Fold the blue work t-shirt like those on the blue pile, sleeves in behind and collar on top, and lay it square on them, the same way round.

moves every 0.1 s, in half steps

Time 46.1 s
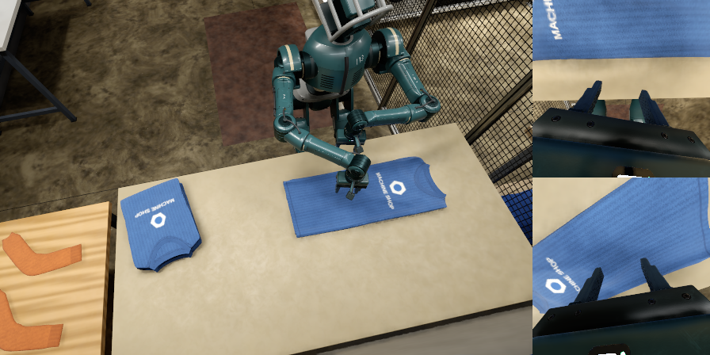C563 R569775370500600500400500509066e508723413 L573775417500600500400500508066e645732436

hold
hold
hold
B502498505
B509493518
B520486536
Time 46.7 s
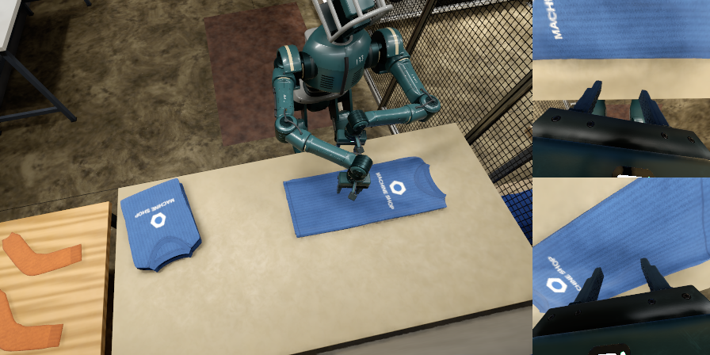C563 R571774369500600499400500506066e509723411 L574774416500600500400500506066e646732437

B529480552
B533476561
B533477561
B529480553
L500500500 B520485538
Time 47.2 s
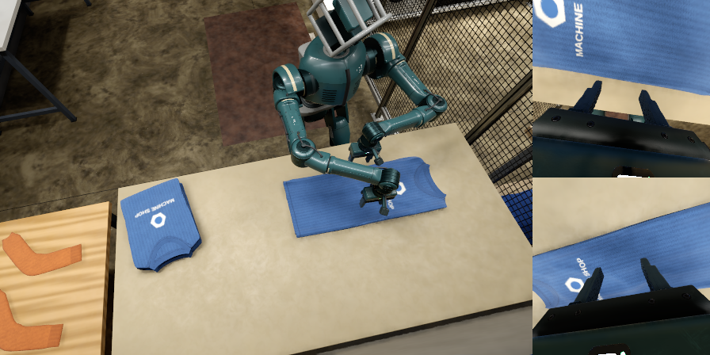C563 R593775354500600500401500486066e524723384 L586775401500600500401500485066e652732436

B509493519
hold
hold
hold
hold
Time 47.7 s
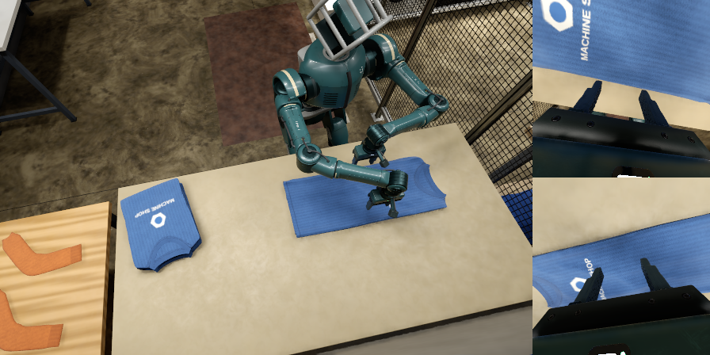C563 R597775353500600500402500483066e527723380 L589775400500600500402500482066e653732437

hold
hold
R500508500 L500508500
R500516500 L500516500
R500528500 L499528503
R501536502 L499536503
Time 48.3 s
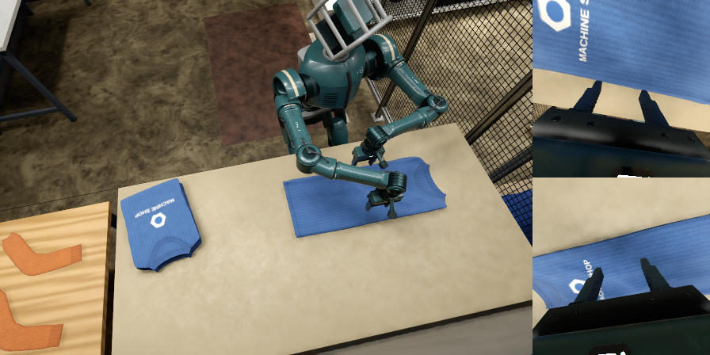C563 R597778353500600500402500483066e526725380 L589778400500600500402500482066e653733437

R501544502 L499544503
R503546501 L498546501
R501548502 L499548503
R501546502 L498546501
R501546502 L499546503
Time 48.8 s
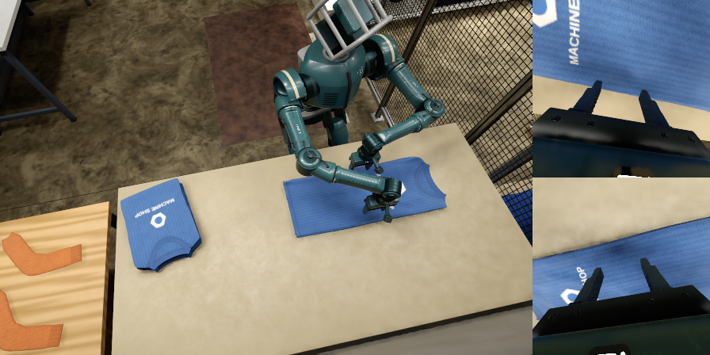C563 R597790353500600500402500483066e527731380 L588790400500600500402500482066e653739438

R503546501500498500500 L498546501
R501544502 L500544500
R501540502 L498540501
R501530502 L499530503
R501522502 L499522503
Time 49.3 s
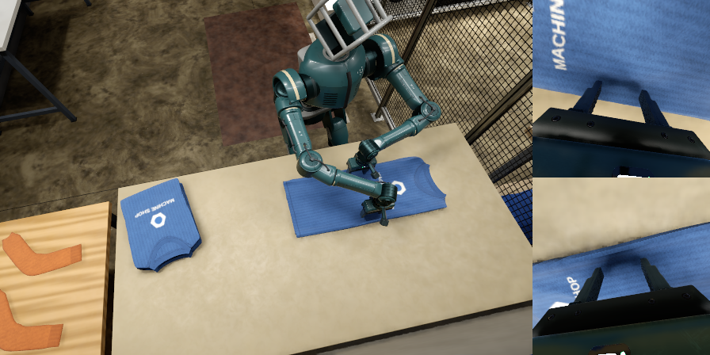C563 R598801354500600500402500482066e528736381 L588801401500600500402500482066e653745439

R500510500 L500510500
hold
hold
hold
R500502500 L500502500
R500504500 L500506500
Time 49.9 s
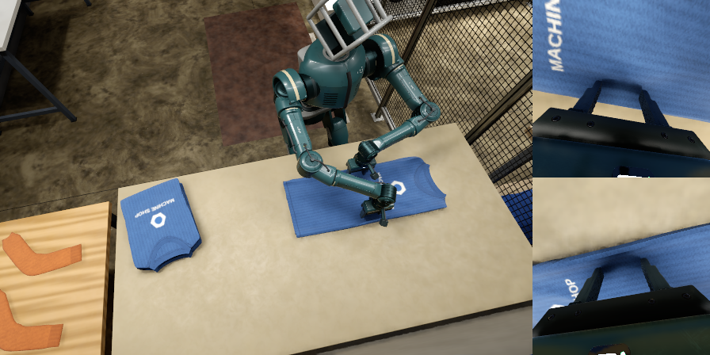C563 R598802354500600500402500482066e529737381 L588802401500600500402500482066e653745440

R500508500 L500508500
R500508500 L500508500
R500508500 L500508500
R500506500 L500508500
R500506500 L500508500
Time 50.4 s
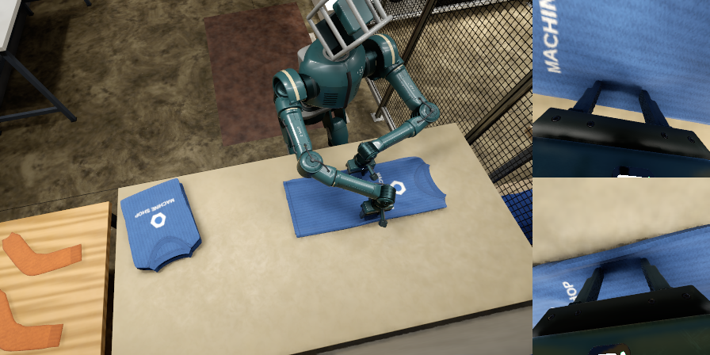C563 R598804354500600500402500482066e529738382 L588804401500600500402500482066e652746440

R500508500 L500508500
R500508500 L500508500
R500508500 L500508500
L500510500
L500510500
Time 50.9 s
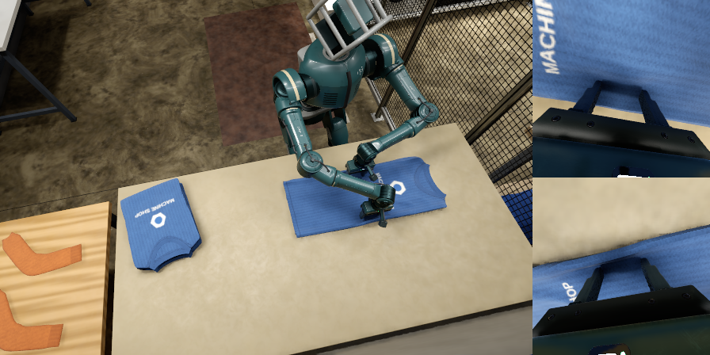C563 R598805354500600499402500482066e529738382 L588806401500600500402500482066e652747440

L500510500
hold
L500508500
R500508500
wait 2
R500508500501500502492 L500508500500500500492
hold
L502508499500500500490
R497508499
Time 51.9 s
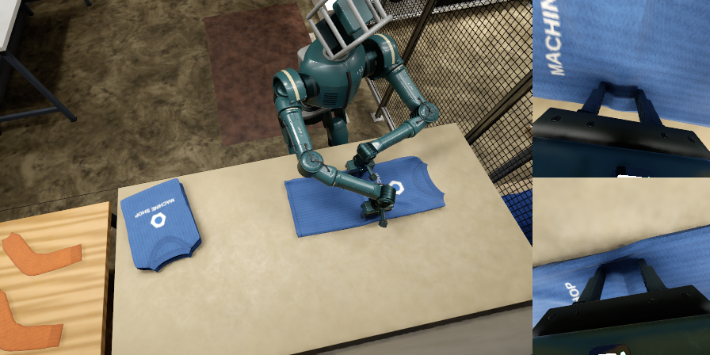C563 R598805354500600500402500482058e529738382 L588806401500600499402500482052e652747440

R497510499500500500496 L503506501501500502504
hold
R497508499 L500508500
L500508500
R497508499501500502494 L500508500502500499493
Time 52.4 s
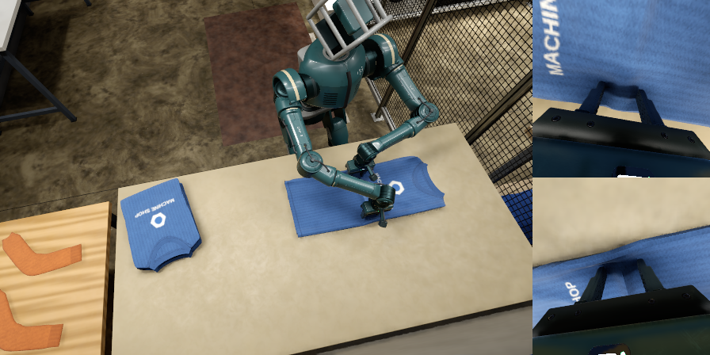C563 R598805354501600500402501482051e529738382 L588806401500600500402500482056e652747440

hold
hold
L503508501
R498510501501500502495 L503508501500498500495
hold
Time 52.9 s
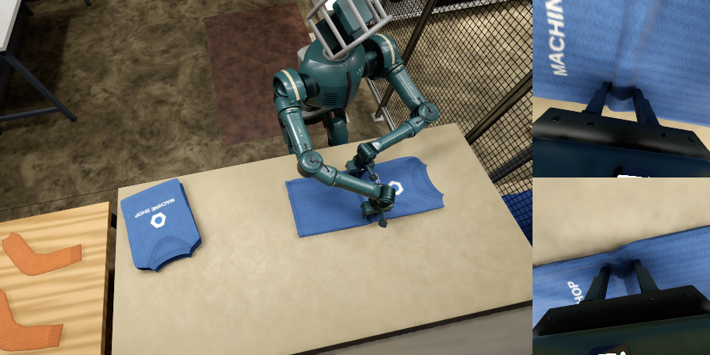C563 R598805354500600500402500482044e529738382 L588806401500600500402500482044e652747440

hold
R498508501
R498508501500502500494 L501508502500500500494
hold
R497510499501500502500
hold
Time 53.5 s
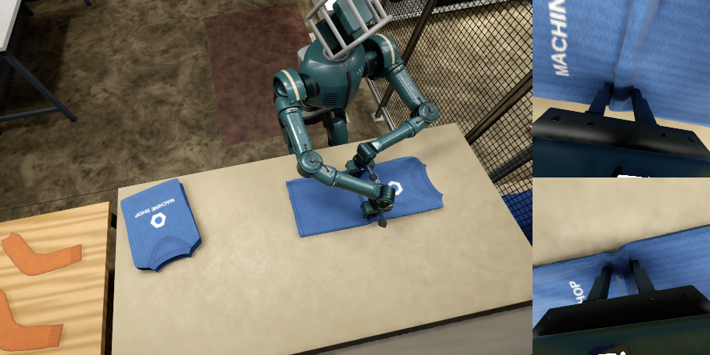C563 R598805354501600500402501482039e529738382 L588806401500600499402500482039e652747440

R497508499501500502495 L502508499503500501495
hold
hold
hold
R497510499500500500494 L501508502500500500494
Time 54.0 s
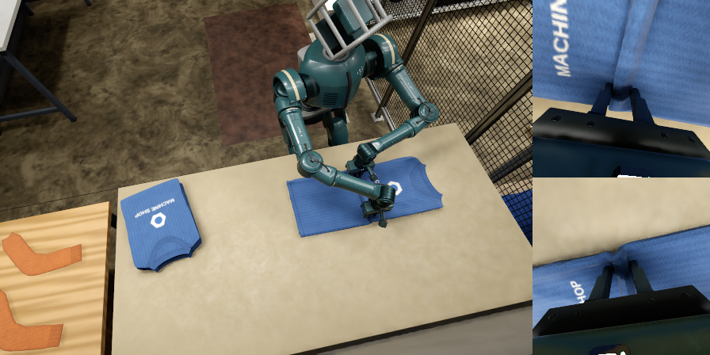C563 R598805354500600500402500482034e529738382 L588806401500600500402500482034e652747440

hold
hold
hold
R498510501501500502495 L503510501502500499495
hold
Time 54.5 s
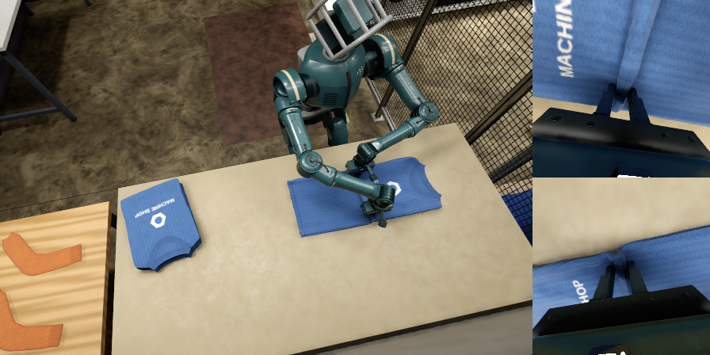C563 R598805354501600500402501482025e529738382 L588806401500600500402500482025e652747440

L500508500
hold
R497508499501500502494 L503508501500500500494
hold
hold
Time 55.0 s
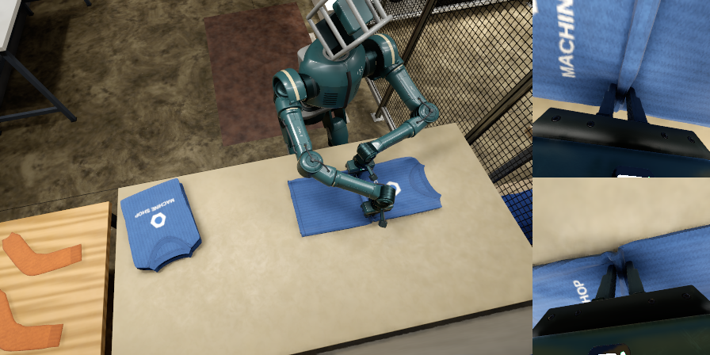C563 R598805354500600500402500482019e529738382 L588806401500600499402500482019e652747440

hold
R498510501500500500494 L500508500503500501494
hold
R497510499 L500510500500500500500
hold
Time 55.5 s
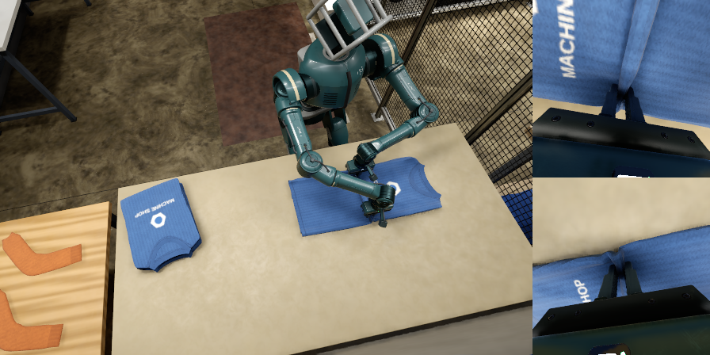C563 R598805354501600500402501482014e529738382 L588806401500600499402500482015e652747440

R497510499501500502495 L501508502500500500495
hold
L500508500
hold
R497508499501502502494 L500508500503500501496
R497510499501502502494
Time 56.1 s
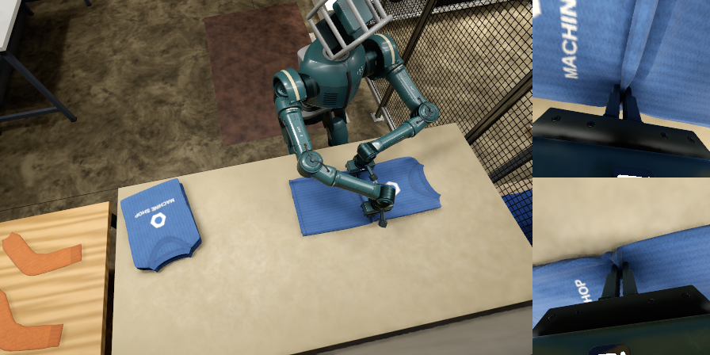C563 R598805354501600500402501482007e529738382 L588806401500600500402500482007e652747440

hold
hold
hold
R497508499
hold
L500510500
hold
L500508500
R500510500
hold
hold
hold
hold
hold
R497508499
hold
hold
hold
R498510501
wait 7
R497508499
hold
hold
L501506502
R500510500
L500508500
hold
R497510499
hold
hold
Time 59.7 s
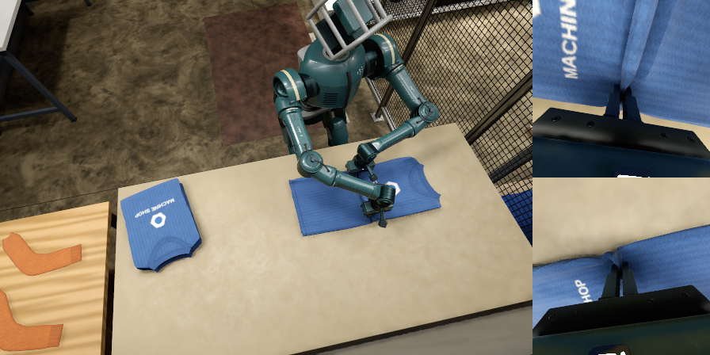C563 R598805354501600500402501482007e529738382 L588806401500600500402500483007e652747440

L500510500
hold
L501508502
hold
hold
R497508499
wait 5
R498510501
hold
L500510500
hold
hold
L501508502
hold
hold
R497508499
hold
hold
R497502499 L500500500
R499492498 L500492500
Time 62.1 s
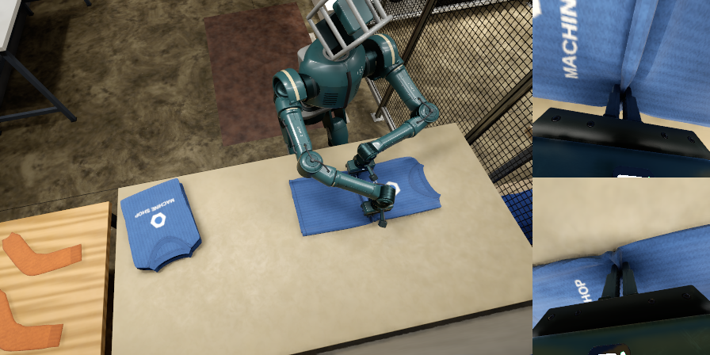C563 R598804354500600500402500482006e529738382 L588806401500600500402500483007e652747440

R500480500 L500480500
R500468500 L501468502
R500456500 L501456502
R500450500 L500450500
R502442499 L500442500
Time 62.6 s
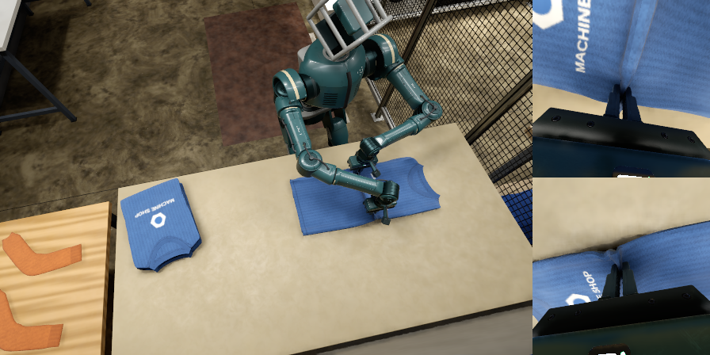C563 R598794354500600500402500482006e528734381 L588795401500600500402500482007e653743439

R500436500 L500436500
R502432499 L500432500
R500434500 L498434501
R500434500 L500434500
R502434499 L500434500
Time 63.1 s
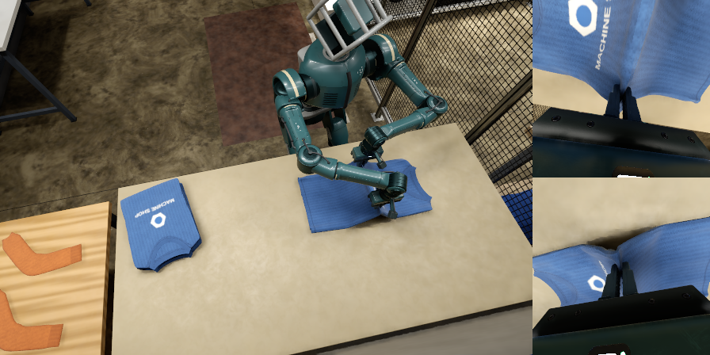C563 R598776354500600500402500482006e527725380 L588777401500600500402500482007e653734437

R501434497498500501500 L500434500e498444494
R502434499 L500434500e499438496
R500434500e505480504 L500434500e499440498
R502434499e509468506 L499434503e497436499
R502434499 L500434500e498440504
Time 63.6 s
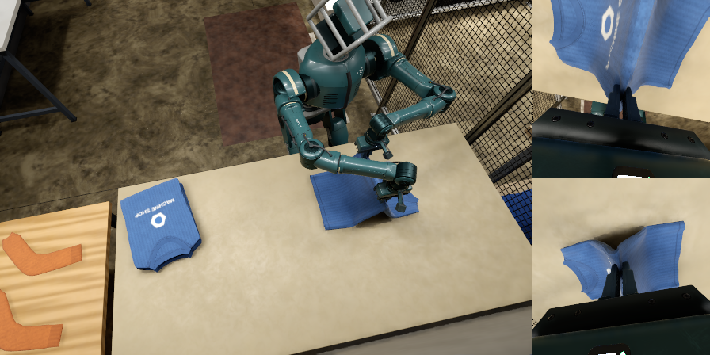C563 R598758353500600500402500482006e529717381 L588760401500600500402500482007e653719437

R502430499 L500432500e493438504
R500436500 L500434500e493440507
R499436498 L500434500e490446507
R500440500 L501440502e491450508
R502444499 L499446503e490450511
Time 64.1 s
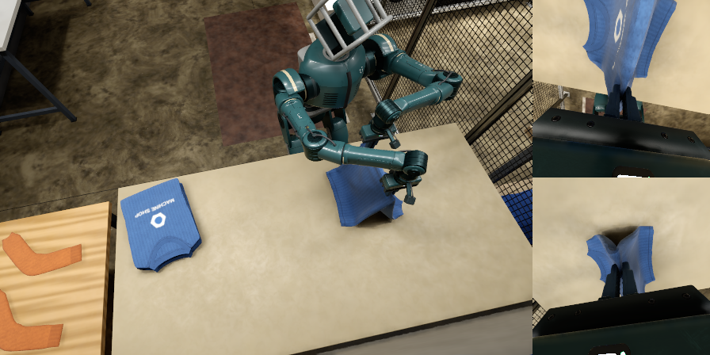C563 R598742353500600500402500482006e532708383 L588743401500600500402500482007e652704439

R502454499 L498454501e493458512
R500462500 L500462500e492464510
R499470498 L500472500e492466510
R500480500 L500480500e494472509
R500490500 L500488500
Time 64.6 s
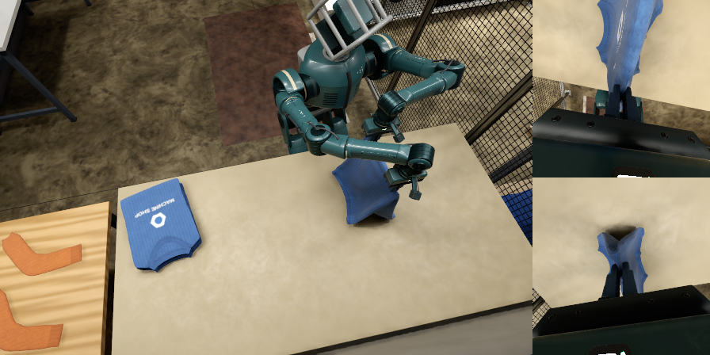C563 R598733354500600500402500482006e534703385 L588735401500600500402500482007e650694442

hold
hold
R500500500
hold
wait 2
R497496499 L503496501499498498500
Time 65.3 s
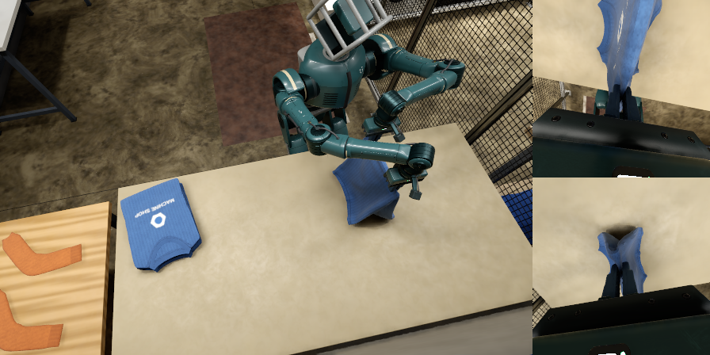C563 R598733354500600500402500482006e534702385 L588734401500600500402500482007e650694442

R496492498 L504492502
R496484498 L504486502
R499480498 L501480502
R500476500502502499500e505478511 L501474502502502499500
R497472499e502474511 L501472502501502497500e488474508
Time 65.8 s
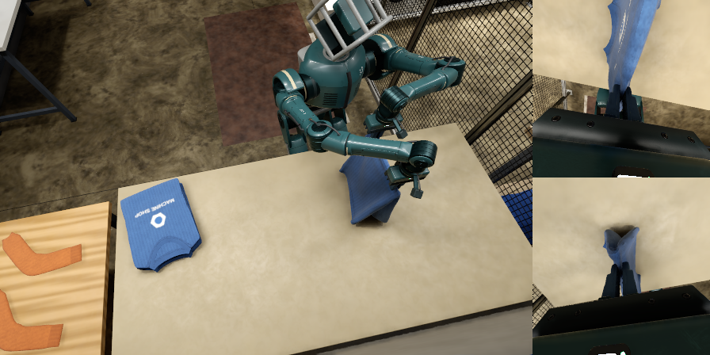C563 R597729353500600501402500483006e535700387 L589730401501600500402501482007e649692443

R496468498499504496500 L503470501499504496500e487464513
R496470498500506493500 L503470501501506494500e486468512
R494472499500510493500 L506472501503508493500e484474508
R492474498502512492500 L508476502502510492500e485474510
R489480498501512490500 L511480502501514490500e485470514
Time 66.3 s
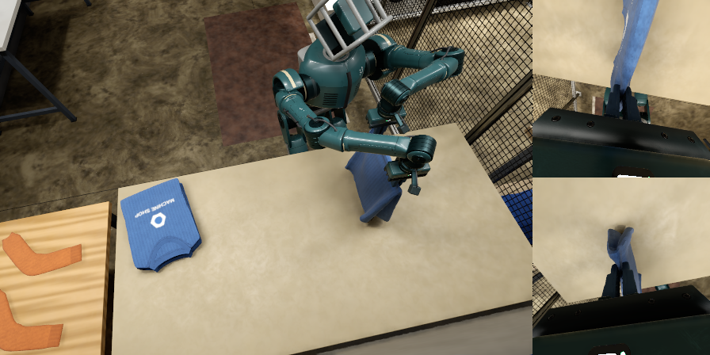C563 R596721353507600501401507490006e533696387 L590722402507600501401507489007e646684445

R489486498501514490500 L512484500501516487500e484468515
R490486495500516488500 L517486496501516487500e482466516
R489486490500518486500 L519486492501518487500e482468516
R490486488500520486500 L525486486500518486500e482470516
R492486484499520484500 L527484483499520484500e479472516
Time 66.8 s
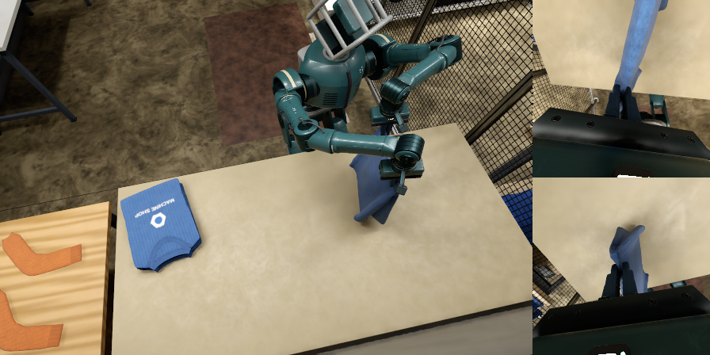C563 R593717351518598499402518506006e524695385 L596719399519598499402519505007e641676449

R494484480499522484500 L529484479499522484500e481476515
R495482477498522482500 L533482474498522482500e482482509
R495482474496524483500 L535482470496524483500e484484508
R497484473496524483500 L536482464496524483500e485484510
R500482471495524482500 L537482462495524482500e487488506
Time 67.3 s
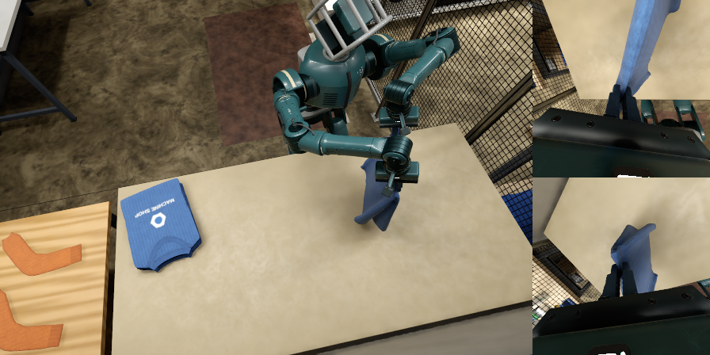C563 R592713344532594491409534525006e517696384 L605714391533594491409534525007e636671452

R499480469494524483500 L538482459494524483500e494496502
R501482468492526484500 L540482455494524483500
R504482469492526484500 L543482453494524483500
R503480467491524482500 L542482451492524484500
R504480466491524482500 L541482449490524485500
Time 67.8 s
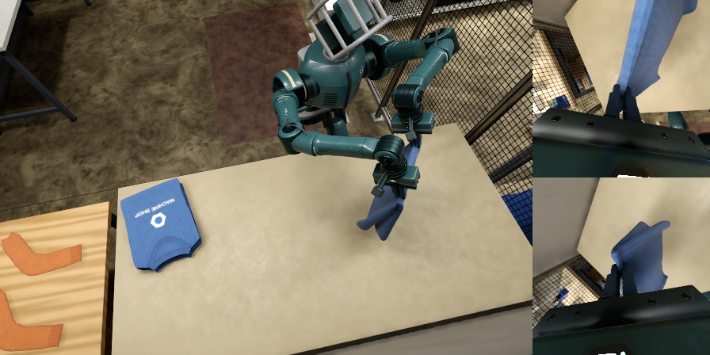C563 R592708336543587476423549541006e513696383 L615709379544587477423549541007e636671452

R507480467490524485500 L541480449489524483500
R508482468490522485500 L542480447490524485500
R508482468488522486500 L539482446488522486500
R507484467488522486500 L537484447488522486500
R511482469490520488500 L537484447490520488500
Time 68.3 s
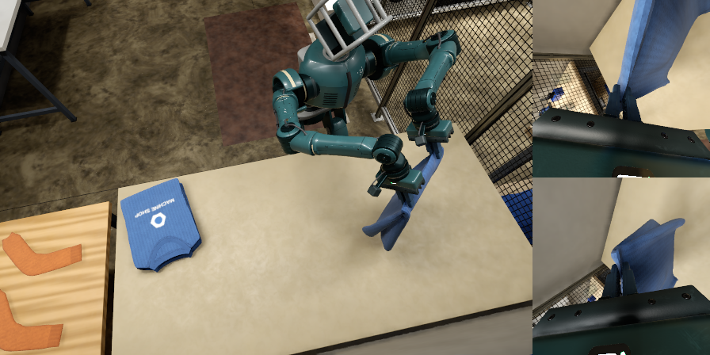C563 R595703327547578459440562550006e511696383 L626704365548578460440563550007e638673451

R511484469490518488500 L535484448490518488500
R514484470489516490500 L532484450489518490500
R511486469489516490500 L530486451489516490500
R512486471489514490500 L530488454490514492500
R511488473492512491500 L525488458490512492500
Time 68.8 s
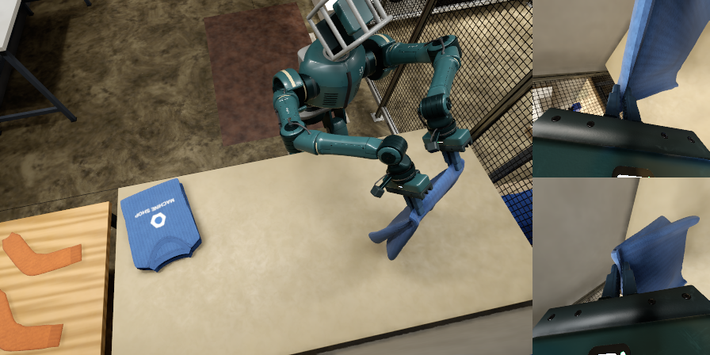C563 R598699319547570446453572552006e514695384 L634700352548570447454572552007e639676449

R512490475493510493500 L521488462491510494500
R512492475492508495500 L520492465492508495500
R512494478495504496500 L516492470494504494500
R510494479495502496500 L515494476495502496500
R509494480 L510496482496502498500
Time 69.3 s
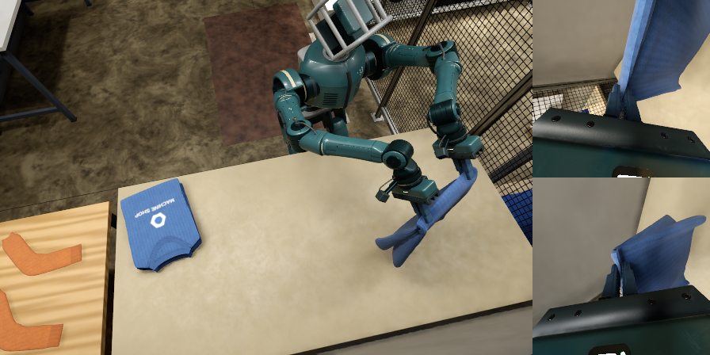C563 R601698313548565441459576550006e519695384 L639698344548565441459576550007e638678446

R509496485 L509498485
R506498491499502498500 L507498488499500498500
R503500493
hold
L500500500
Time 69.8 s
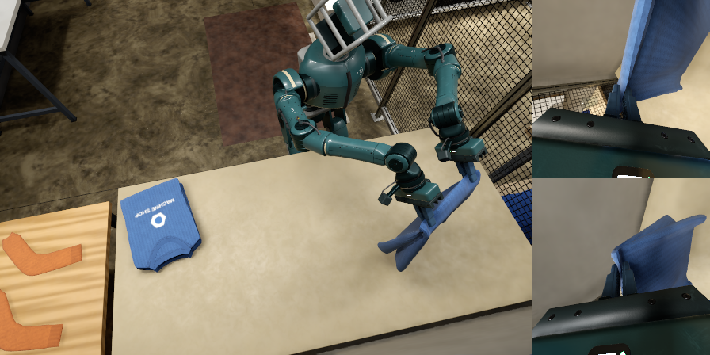C563 R602698311548564440460576550006e522695385 L640698342549564441460577550007e637680444

hold
hold
hold
hold
hold
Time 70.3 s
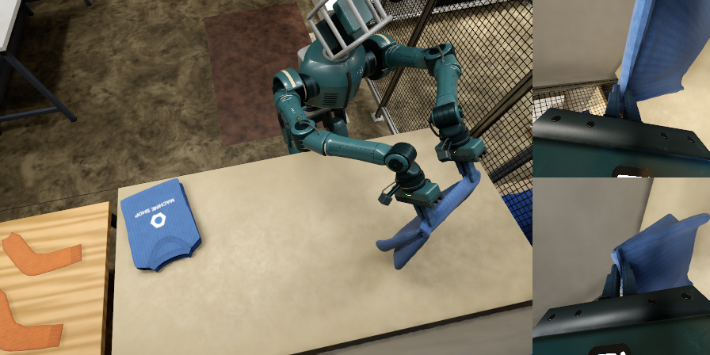C563 R602698311548564440460577550006e522695385 L640698342549564441460577550007e637680444

R498498501
hold
hold
R500498500
hold
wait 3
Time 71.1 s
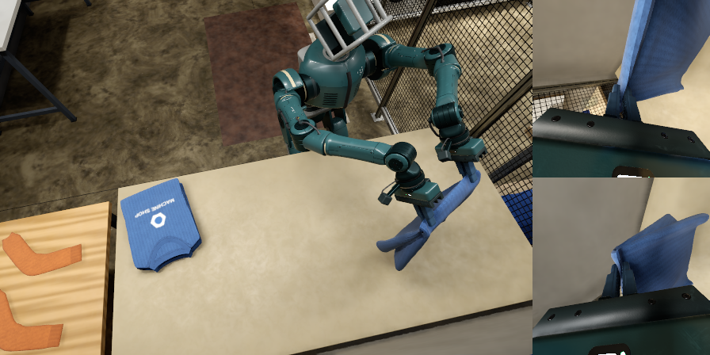C563 R602697311548564440460577550006e522695385 L640698342549564441460577550007e637680444

hold
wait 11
B499498499
B498495499
B498493498
B497491498
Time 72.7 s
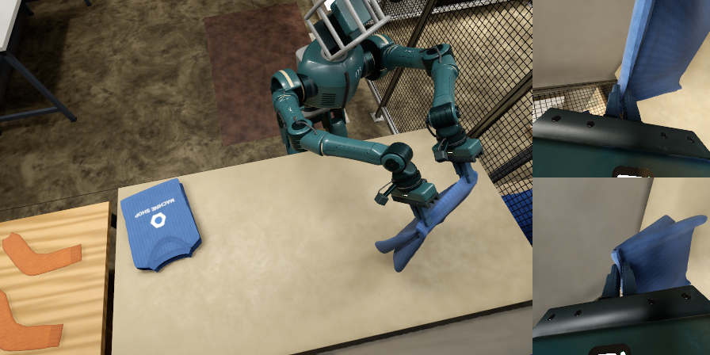C563 R599697311547564440460577551006e520695385 L637698342548564440460577550007e635680444

B497490498
B496487498
L500498500 B496485497
B495484496
B494482496
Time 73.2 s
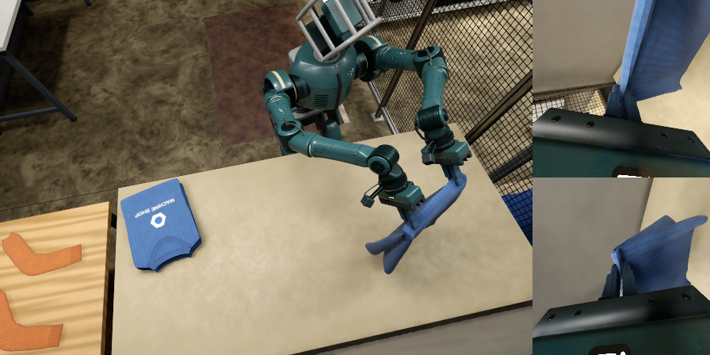C563 R589697309547564439461576551006e511695384 L628698340548564440461577551007e627680442

B493480496
B493478495
B493477495
B493475495
B492474494
